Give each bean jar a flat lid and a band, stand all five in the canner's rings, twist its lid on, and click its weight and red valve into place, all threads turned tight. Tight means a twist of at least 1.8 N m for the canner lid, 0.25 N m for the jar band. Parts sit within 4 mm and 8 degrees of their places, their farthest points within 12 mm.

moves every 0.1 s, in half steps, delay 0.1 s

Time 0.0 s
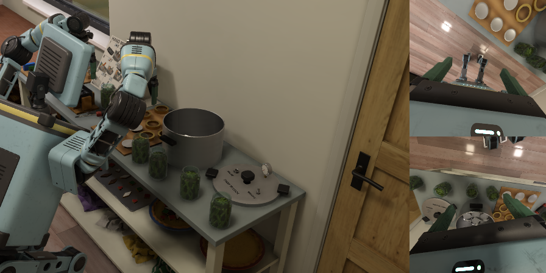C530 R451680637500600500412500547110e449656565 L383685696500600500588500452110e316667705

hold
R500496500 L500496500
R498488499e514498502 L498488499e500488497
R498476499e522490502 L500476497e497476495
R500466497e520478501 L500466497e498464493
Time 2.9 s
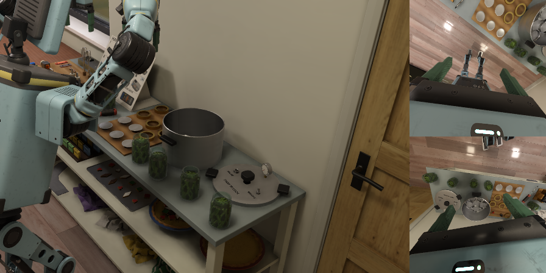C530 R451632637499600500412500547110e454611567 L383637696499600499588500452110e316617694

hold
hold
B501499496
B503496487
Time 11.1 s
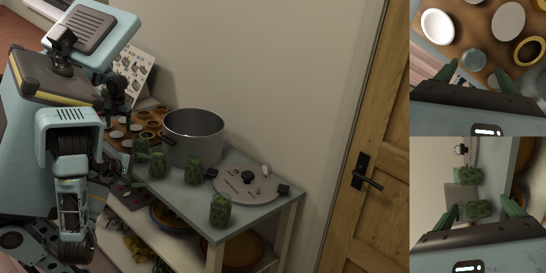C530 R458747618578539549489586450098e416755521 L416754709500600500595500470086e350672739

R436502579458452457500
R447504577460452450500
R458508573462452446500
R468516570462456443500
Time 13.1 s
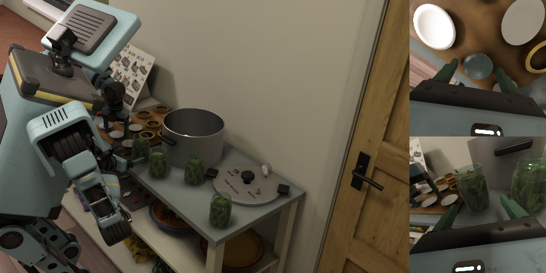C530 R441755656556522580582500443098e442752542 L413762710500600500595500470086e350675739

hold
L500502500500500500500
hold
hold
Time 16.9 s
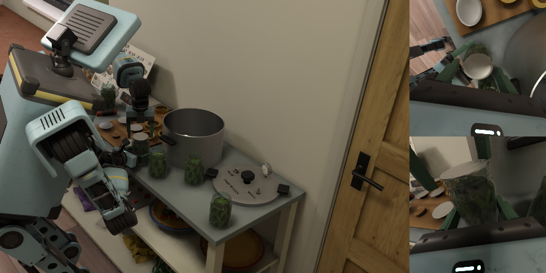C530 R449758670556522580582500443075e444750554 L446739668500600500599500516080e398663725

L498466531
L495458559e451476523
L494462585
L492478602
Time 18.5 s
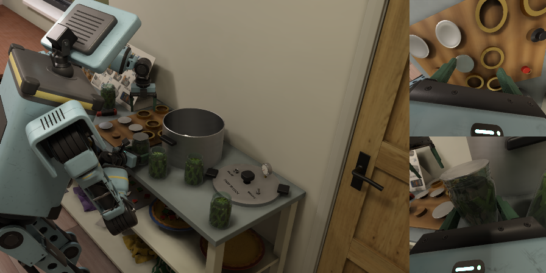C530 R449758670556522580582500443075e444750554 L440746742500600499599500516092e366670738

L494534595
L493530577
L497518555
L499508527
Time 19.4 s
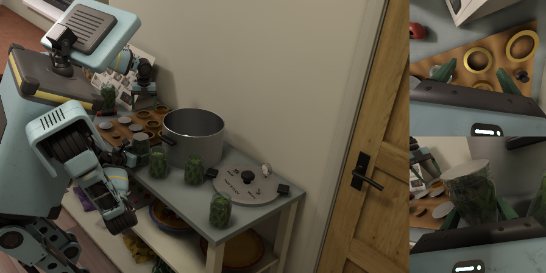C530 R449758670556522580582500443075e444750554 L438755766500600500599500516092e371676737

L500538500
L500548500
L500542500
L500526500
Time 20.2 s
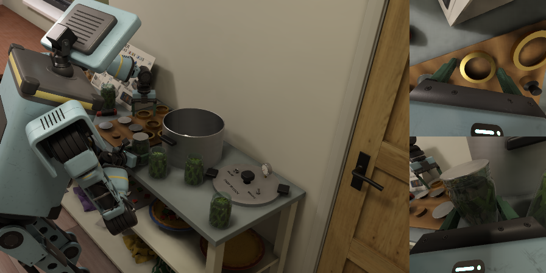C530 R449758670556522580582500443075e444750554 L438765766500600500599500516092e374681736

hold
L500500500
hold
hold
L499478493
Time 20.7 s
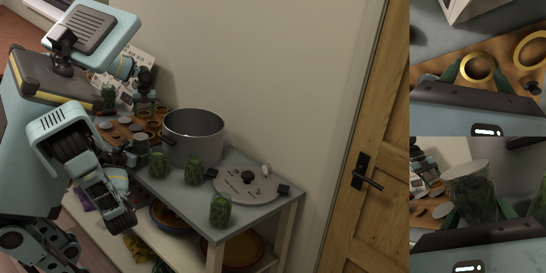C530 R449758670556522580582500443075e444750554 L438765766500600500599500516072e374680736

L501454483
L503434461
L504430434
L505438411e474462504
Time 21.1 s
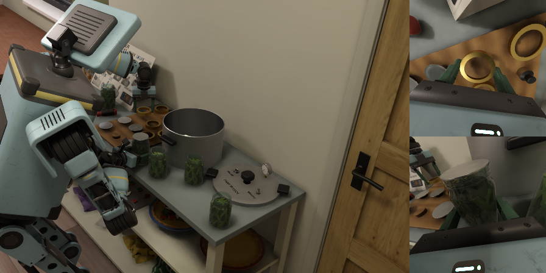C530 R449758670556522580582500443075e444750554 L439756762500600500599500516072e370676737

L506452400
L507460394
L507464391
L507462391
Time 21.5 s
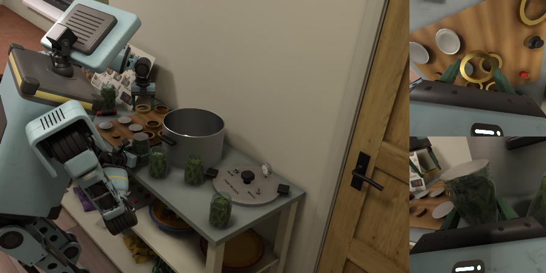C530 R449758670556522580582500443075e444750554 L440745741500600500599500516072e366669738

L507462391e515474495
L508462393499498498500
L508464393
L507470391
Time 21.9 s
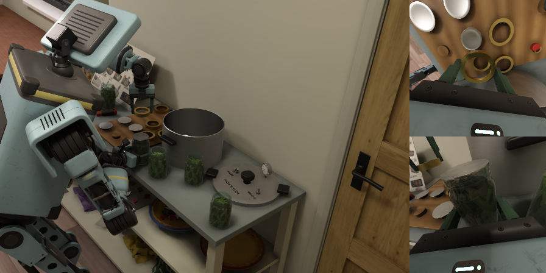C530 R449758670556522580582500443075e444750554 L442737717500600500599500516072e369665737

L507476388e548476485
L507486388
L507494391
L505498411
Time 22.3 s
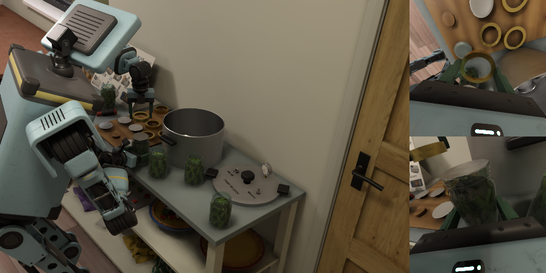C530 R449758670556522580582500443075e444750554 L443731694500600500599500517072e379661734

L503500436
L504500468
hold
L500500500
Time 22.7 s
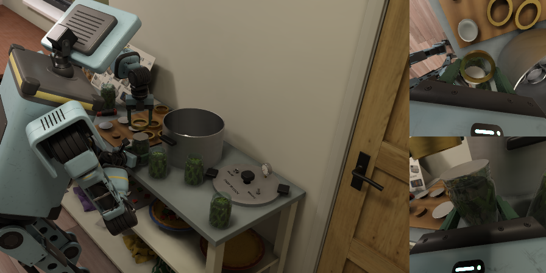C530 R449758670556522580582500443075e444750554 L444731679500600500599500517072e388660730

hold
L500500497
L503500485e512490492
L505500469
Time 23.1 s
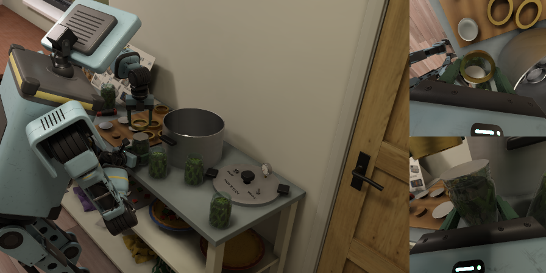C530 R449758670556522580582500443075e444750554 L444731679500600500599500517072e389660730

L508504457
L508512451
L506526464
L503538479
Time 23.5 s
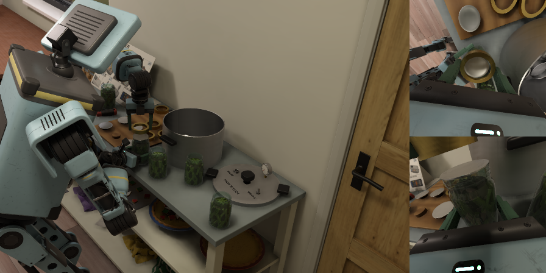C530 R449758670556522580582500443075e444750554 L445732671500600500599500517072e395659726

L501536492
L500526497500504500500
L500514500500524500500
L500508500500548500500e502500499
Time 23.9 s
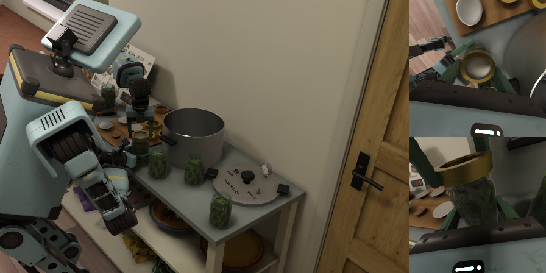C530 R449758670556522580582501443076e444750554 L446739668500600500599500516072e399662725

L500508500500576500500
L498508501500600500500
L498508501500612500500e500506500
L500508500502614499500e500502500
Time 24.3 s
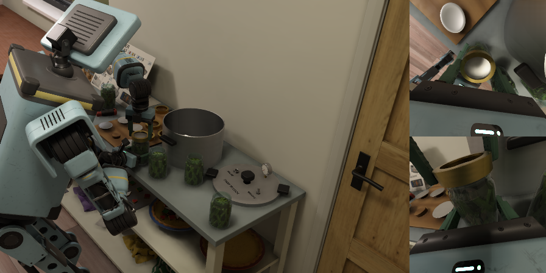C530 R449759670556522580582501443075e444750554 L446739668500600500593500464072e399663725

L500508500502614499500e500502500
L500508500500614500500e502502499
L500508500501614502500
L500508500503614500500
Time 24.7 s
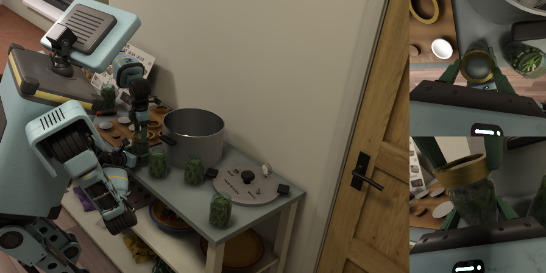C530 R449759670556522580582501443075e444750554 L446739668500600499536499407072e399662725

L498508501503612500500
L500508503503612500500e503500497
L501508502503614500500
L500508500504614499500
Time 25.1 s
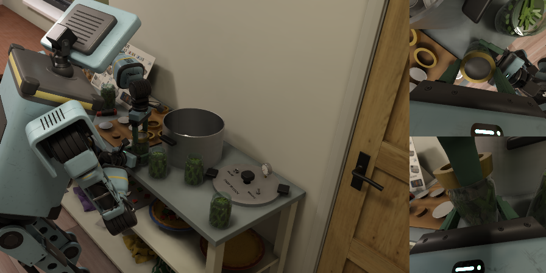C530 R449758670556522580582501443075e444750554 L446739668500600499455499410072e398663725

L500506500503614497500
L500506500502614499500e503498497
L501506502502614499500
L500506500503614497500
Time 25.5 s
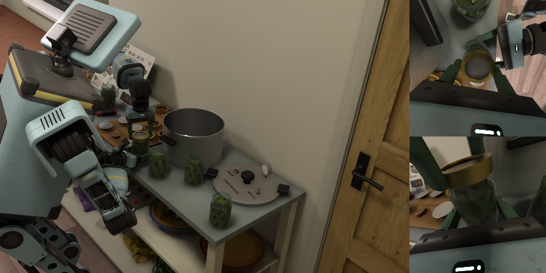C530 R449758670556522580582501443075e444750554 L446739668499600499404499473072e399664725

L500506500503614497500
L500506500502614499500e500498500
L500506500499614498500
L500506500500614500500
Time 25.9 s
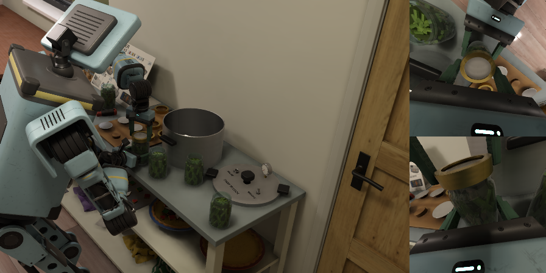C530 R449759670556522580582501443075e444750554 L446740668499600500416499554072e399664725

L500506500502614499500e500502500
L498506501500610500500
L498504501500590500500
L498504501500566500510
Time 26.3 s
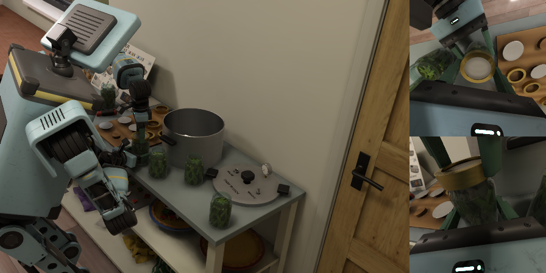C530 R449759670556522580582501443075e444750554 L446740668500600500482500598072e399664725

L500504500500536500500
hold
L500500500500502500500
L498500501500496500500
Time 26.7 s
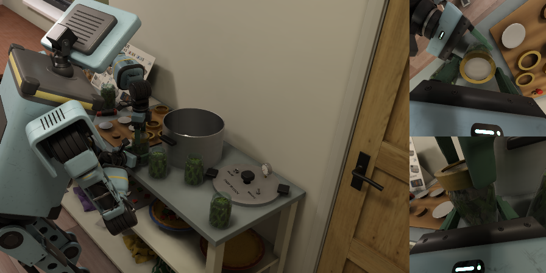C530 R449759670556522580582501443075e444750554 L446740668500600499513501599082e399665725

L498500501500470500500e500494500
L500500500500440500500
L500500500500416500500
L502498499500402500500e502496499
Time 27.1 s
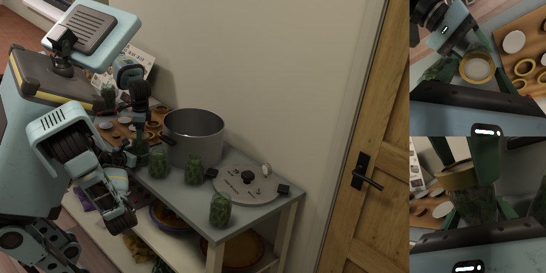C530 R449759670556522580582501443075e444751554 L446740668500600500490500600082e399665725

L500500500498394501500
L500500500499394498500
L500502500500394500500e502496499
L500500500498394501500
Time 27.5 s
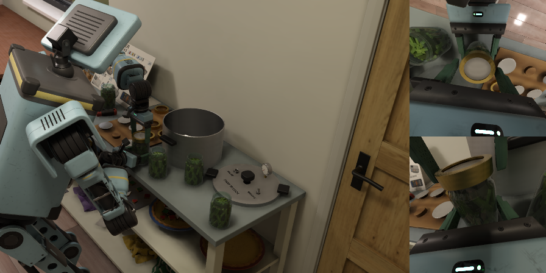C530 R449759670556522580582501443075e444750554 L446740668500600500424500566082e399665725

L500500500497394500500
L500500500499394498500e498500501
L500500500500394500500
L500500500498394501500e502498499
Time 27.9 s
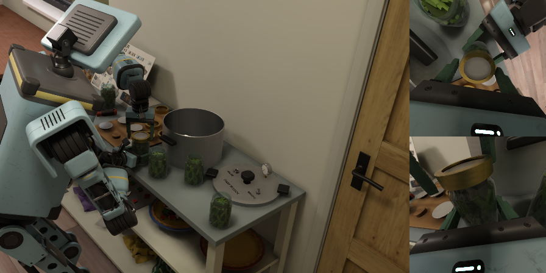C530 R449759670556522580582501443075e444750554 L446740668500600500400500492082e398664725

L500500500498394501500
L500500500500396500500e502496499
L499500498500412500500
L500500500499432498500
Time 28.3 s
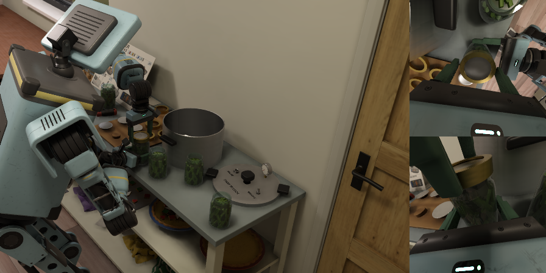C530 R449759670556522580582501443075e444750554 L446740668500600500435500424082e399664725

L500500500499462498500
L500500500500486500500
hold
L500500500500502500481
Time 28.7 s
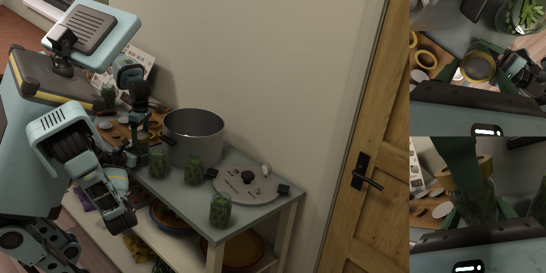C530 R449759670556522580582501443075e444750554 L446740668500600500463500407082e399664725

hold
hold
hold
hold
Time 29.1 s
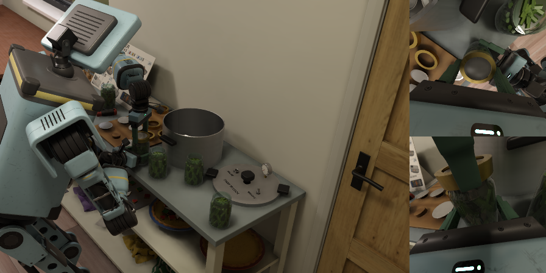C530 R449758670556522580582501443075e444750554 L446740668500600500462500408072e399664725

hold
L500500500500528500500e500496500
L500500500500558500500
L500500500501580502500
L500500500501594502500e500498500
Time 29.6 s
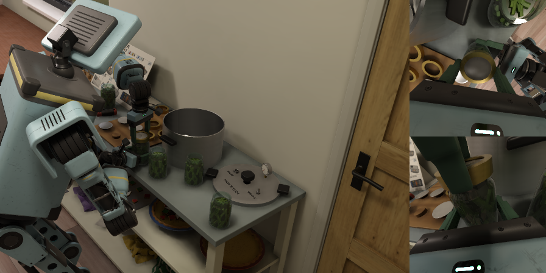C530 R449759670556522580582501443075e444751554 L446740668500600500438500422072e399664725

L500500500500600500500
L499500498502600499500
L499500498503598500500e503496497
L499500498503598500500
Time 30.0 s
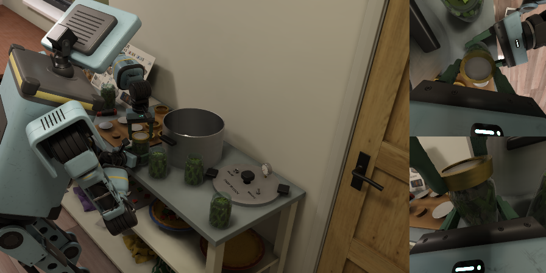C530 R449758670556522580582500443075e444750554 L446740668500600500401500484072e399665725

L500502500501600502500
L500502500500600500500e498500501
L498502501500600500500
L499500498503600500500
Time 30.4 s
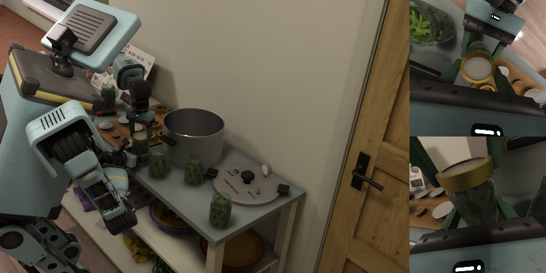C530 R449758670556522580582500443075e444750554 L446741668500600499416500554072e399664725

L499500498503600500500
L497500500501600502500e502498499
L498502501500598500500
L498500501503596500500
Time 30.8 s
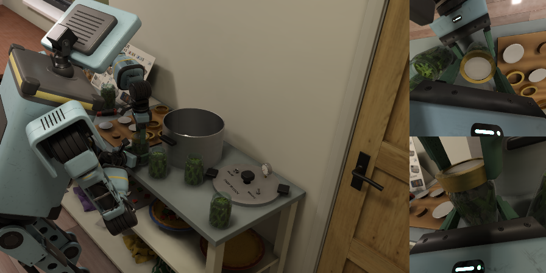C530 R449758670556522580582500443075e444750554 L446741668500600499475501597072e399665725

L498500501503588500500e502498499
L498500501503574500500
L498500501502556499500
L500500503503544500500
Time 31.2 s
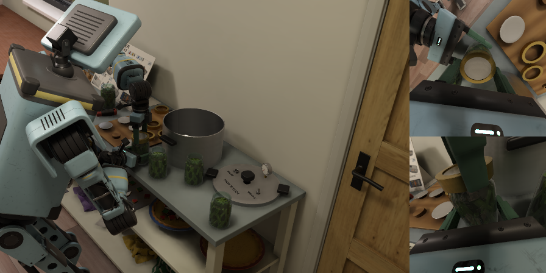C530 R449758670557522579581499441075e443750554 L446741668500600499532501595072e399665725

L500500503500528500500
L500500503
hold
hold
